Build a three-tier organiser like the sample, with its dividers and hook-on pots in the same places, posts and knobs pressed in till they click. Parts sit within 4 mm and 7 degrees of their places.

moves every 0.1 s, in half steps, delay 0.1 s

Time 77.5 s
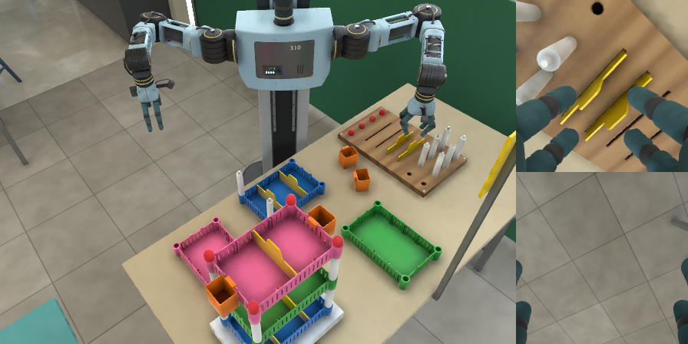C547 R396736537500600500520500402111t519434631i519566631m481566631r481434631e392695611 L622752527500600502401500517036t519526631i519474631m481474631r481526631e632694600

L646486560501490498500
L631486556501492498500e483498530
L613490549501492498500e489504519
L579504533
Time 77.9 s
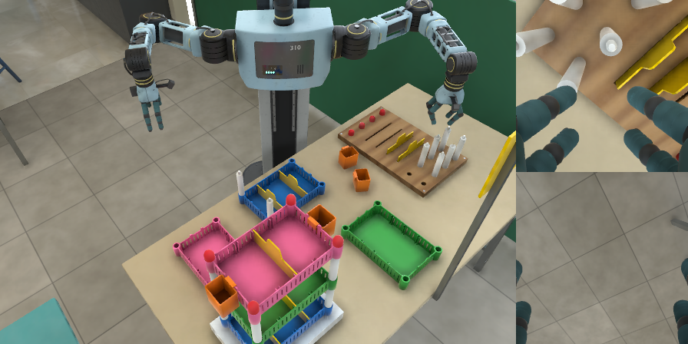C547 R397736537500600500520500402111t519434631i519566631m481566631r481434631e391696611 L646750537499600502401499511036t519526631i519474631m481474631r481526631e628693609

L547516519
L520518507
hold
hold
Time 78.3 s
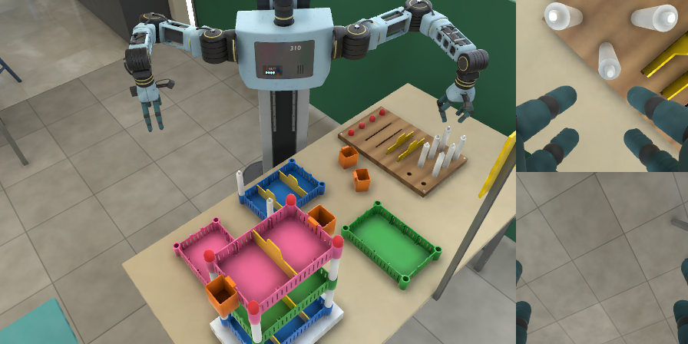C547 R397736537500600500520500402111t519434631i519566631m481566631r481434631e391696611 L654752540500600503400499510036t519526631i519474631m481474631r481526631e627694610

L500500500
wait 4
L498500499
hold
hold
L497500500
hold
hold
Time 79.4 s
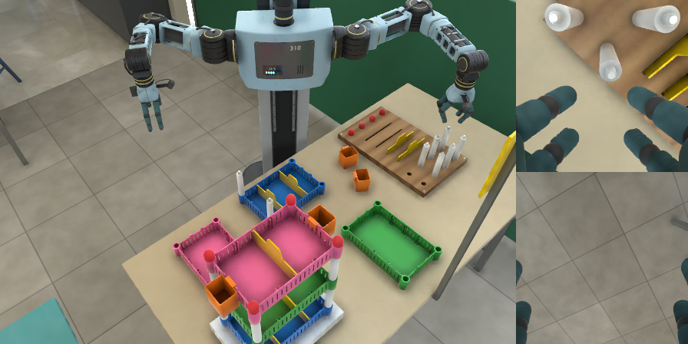C547 R397736537500600500520500402111t519434631i519566631m481566631r481434631e391696611 L654752540500600503400500510036t519526631i519474631m481474631r481526631e627694610

L495520493
L490544487500502500500
L490574487
L494590492
